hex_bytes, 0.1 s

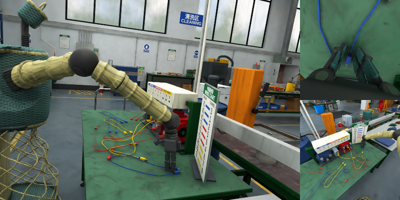R 154 512 995, 10 100 -2, 20 0 98, 31. Base. Camera 533, 2 18 98, 100 -10 0

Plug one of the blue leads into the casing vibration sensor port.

800800800800800800FA7800800800
